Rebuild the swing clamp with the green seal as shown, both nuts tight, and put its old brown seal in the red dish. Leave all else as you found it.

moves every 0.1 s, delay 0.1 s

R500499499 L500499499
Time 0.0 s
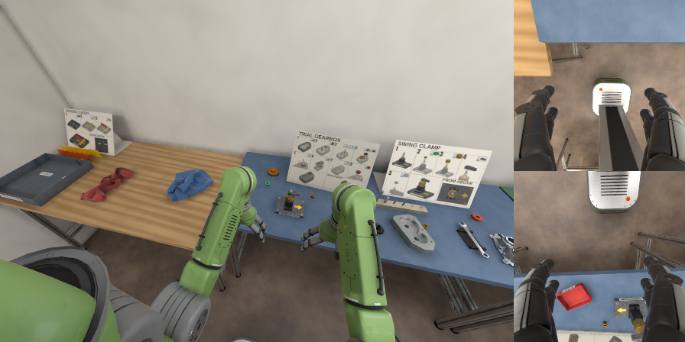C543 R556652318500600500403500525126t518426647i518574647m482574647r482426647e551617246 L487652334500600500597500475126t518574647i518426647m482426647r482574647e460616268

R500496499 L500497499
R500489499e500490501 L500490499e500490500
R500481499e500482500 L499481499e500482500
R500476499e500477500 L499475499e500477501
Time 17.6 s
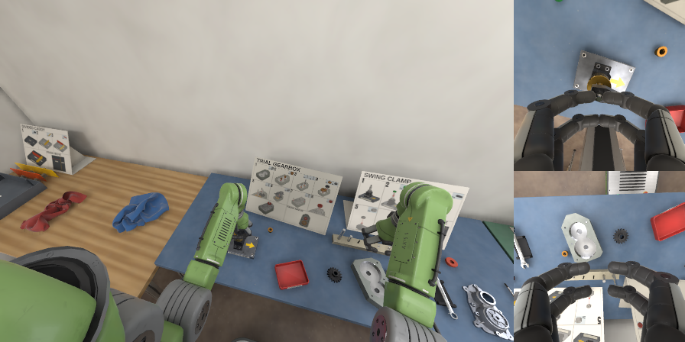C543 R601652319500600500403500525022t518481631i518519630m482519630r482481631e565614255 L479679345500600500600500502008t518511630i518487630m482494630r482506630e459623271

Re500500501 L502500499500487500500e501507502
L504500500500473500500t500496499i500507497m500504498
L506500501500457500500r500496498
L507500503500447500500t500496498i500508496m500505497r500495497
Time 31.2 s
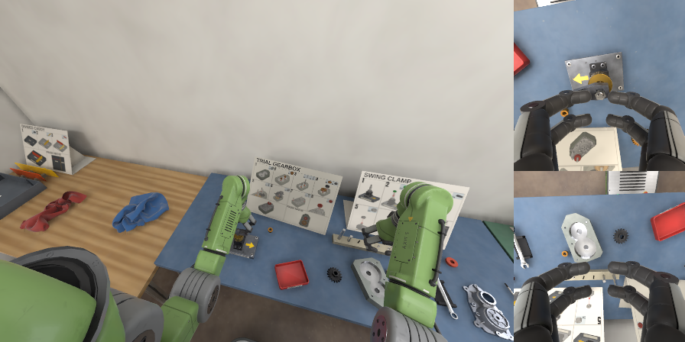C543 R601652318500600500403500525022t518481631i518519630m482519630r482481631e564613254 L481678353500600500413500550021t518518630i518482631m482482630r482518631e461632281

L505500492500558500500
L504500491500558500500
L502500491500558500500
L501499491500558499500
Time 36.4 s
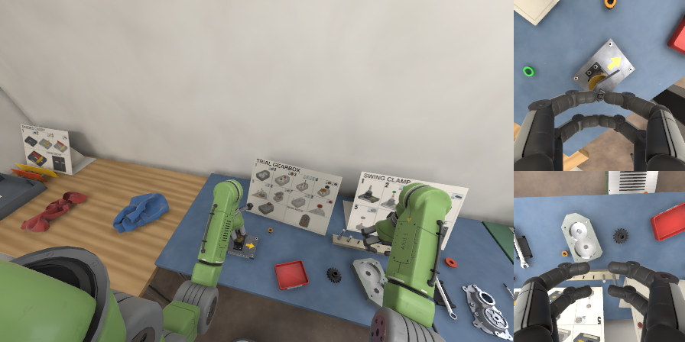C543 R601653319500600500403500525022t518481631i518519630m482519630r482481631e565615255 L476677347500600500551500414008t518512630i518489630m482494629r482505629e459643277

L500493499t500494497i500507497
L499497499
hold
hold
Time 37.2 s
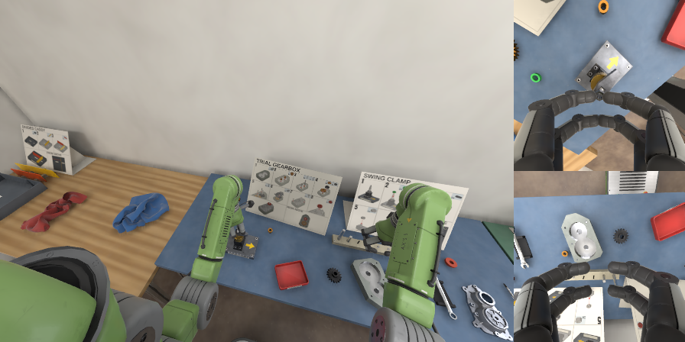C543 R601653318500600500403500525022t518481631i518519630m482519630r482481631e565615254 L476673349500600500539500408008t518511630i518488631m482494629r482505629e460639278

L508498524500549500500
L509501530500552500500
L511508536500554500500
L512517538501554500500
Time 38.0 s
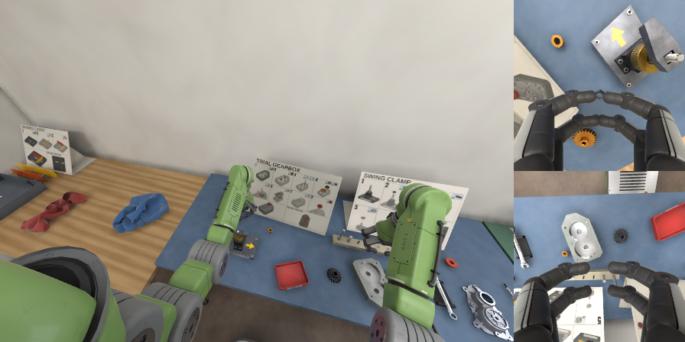C543 R601653318500600500403500525022t518481631i518519630m482519630r482481631e564615254 L484687375499600498413498451007t518511630i518488631m482494629r482506629e465631299

L505550513502535499500
L503544507502522499500
L501531503502511499500
L499520499
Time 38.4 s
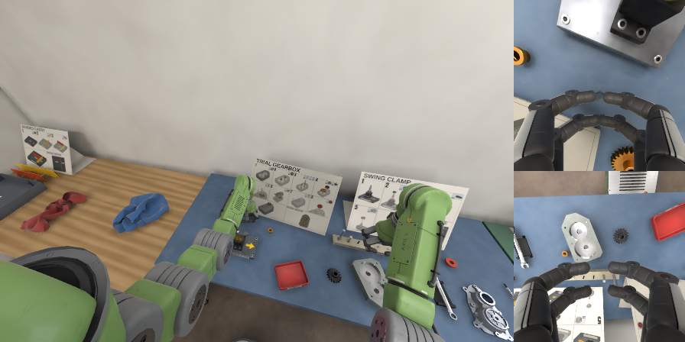C543 R601653318500600500403500525022t518481631i518519630m482519630r482481631e564615254 L486707380500600498400499493007t518511630i518488631m482494630r482506630e467629307

L499510499
L499504499t500496498i500507496m500506497r500494497
Lt500499499i500502499m500502499r500498499
Lt500501500i500499500m500499500r500501500
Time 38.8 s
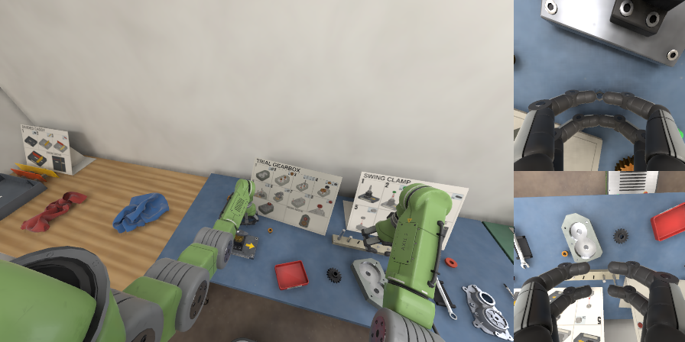C543 R601653318500600500403500525022t518481631i518519630m482519630r482481631e564615254 L486710380500600500400500495008t518512630i518488631m482494630r482506630e468628308

L499500498i500498500
Lt500502500i500497500m500498500r500502500
Lt500504500i500495500m500494500r500506500
Lt500506500i500494500m500490500r500510500
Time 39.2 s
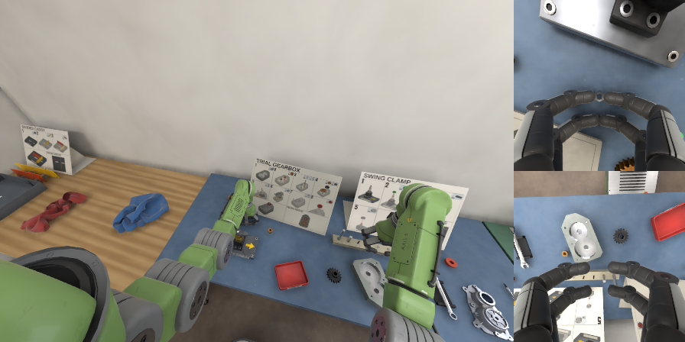C543 R601653318500600500403500525022t518481631i518519630m482519630r482481631e564615254 L486711380500600500400500495011t518513630i518486631m482492630r482508630e467629307

Li500497500
Lt500502501
Lm500497501
hold
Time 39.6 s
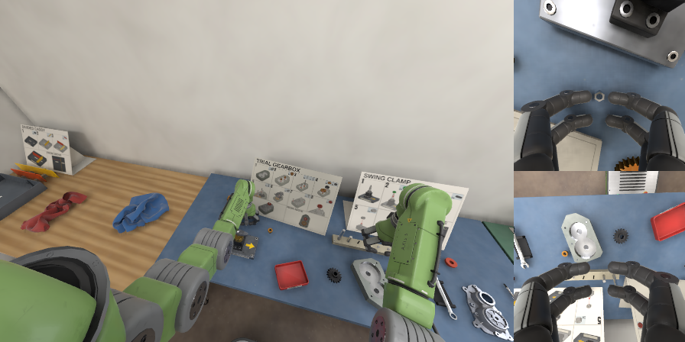C543 R601653318500600500403500525022t518481631i518519630m482519630r482481631e564615254 L486711380500600500400500495020t518518631i518482631m482483630r482517630e467629307

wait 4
L500499498
hold
hold
hold
L500492499500501500500t500505500i500495500m500495500r500506501
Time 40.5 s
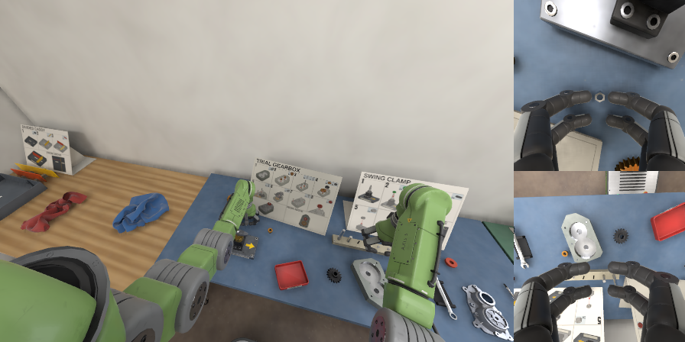C543 R601653318500600500403500525022t518481631i518519630m482519630r482481631e564615254 L486711380500600500400500495020t518518631i518482631m482482631r482517630e467629307

L500482498500503500500t500506500i500494500m500494500
L499467493500513500500
L498455486500526500500r500503500
L497444478500542500500
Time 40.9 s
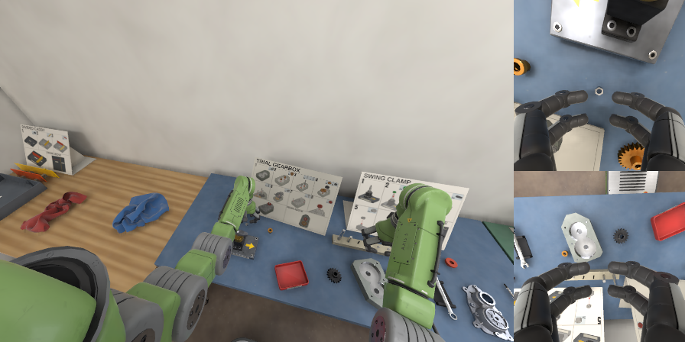C543 R601653318500600500403500525022t518481631i518519630m482519630r482481631e564615254 L486701378500600500400500507031t518524631i518477631m482477631r482523631e467630304

L497441470499553500500
L496445461499559501500
L496454455499561501500
L496469455498561501500
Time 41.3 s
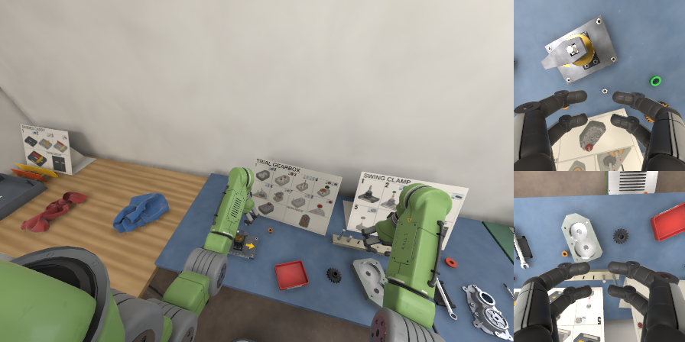C543 R601653318500600500403500525022t518481631i518519630m482519630r482481631e564615254 L485679366500600502431499572032t518524631i518476631m482476631r482524631e465632293

L496483460498560501500
L497494469498554501500
L498502477498546501500
L498513486499531501500
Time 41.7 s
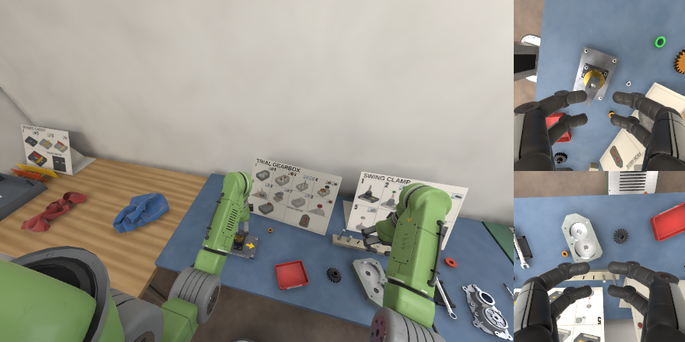C543 R601653319500600500403500525022t518481631i518519630m482519630r482481631e565615255 L484672352500600501503499600032t518524631i518476631m482476631r482524631e462629280

L499522492499516500500
L499524497
L499519499500501500500
L499512499
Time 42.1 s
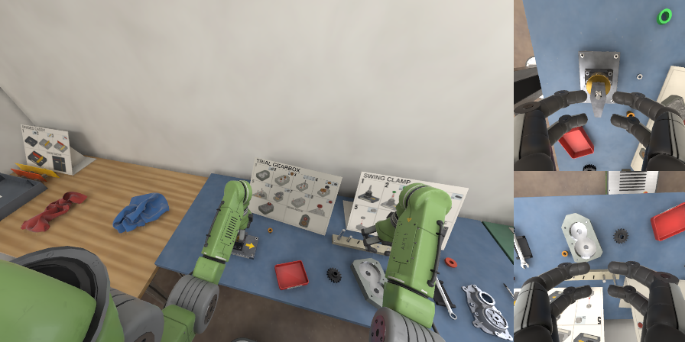C543 R601653318500600500403500525022t518481631i518519630m482519630r482481631e565615255 L483680349500600500525500597032t518524631i518476631m482476631r482524631e461632276

L499505498t500495500i500503500m500503500r500497500
Lt500493500i500505500m500505500r500495500
L499500499i500505500m500505500r500495500
Li500505500m500505500r500495500
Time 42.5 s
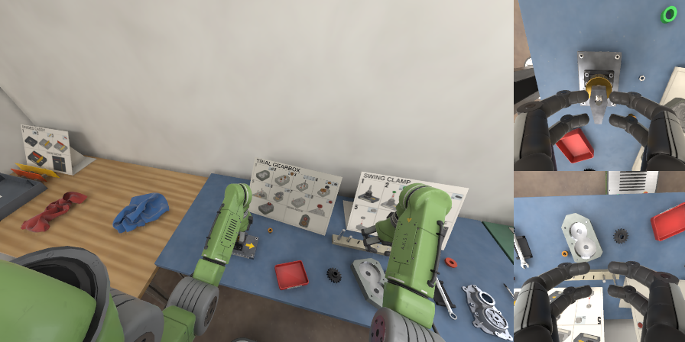C543 R601653318500600500403500525022t518481631i518519630m482519630r482481631e564615255 L483683349500600500525500597024t518519631i518479631m482479631r482521631e461633276

Li500505500m500505500r500495500
Lt500498500i500500499m500505500r500495500
Lt500497500m500505500r500495500
Lt500502500m500505500r500495500
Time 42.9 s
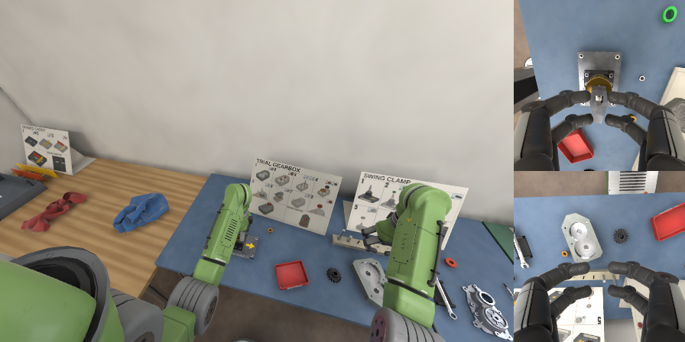C543 R601653319500600500403500525022t518481631i518519630m482519630r482481631e565615255 L483683349500600500525500597020t518517631i518481631m482485631r482515631e461633276

Lm500501500r500495500
Lr500495499
Lt500497499i500503499m500504498r500497498
Lt500494498i500506498m500508496r500495496
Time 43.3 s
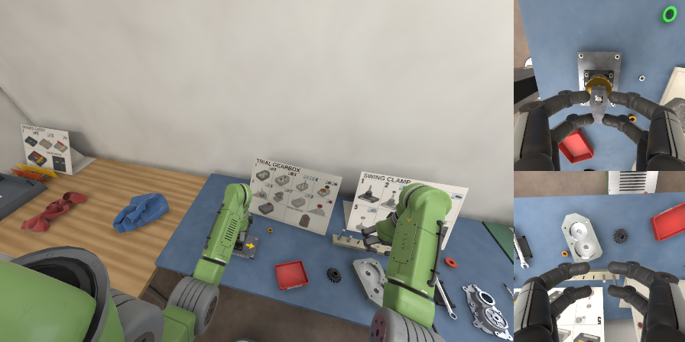C543 R601653318500600500403500525022t518481631i518519630m482519630r482481631e565615255 L483683349500600500525500597022t518519631i518481630m482485632r482512631e461633276

Lt500494497i500507497m500509495r500493495
Li500507497
L500499499
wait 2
L500493499
